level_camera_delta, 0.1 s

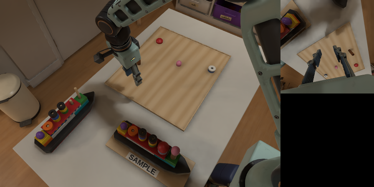R -43 603 480, 13 99 11, -62 0 78, 50. Base. Camera 767, -2 83 55, 100 2 0

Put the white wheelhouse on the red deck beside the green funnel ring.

R549508519498508501500
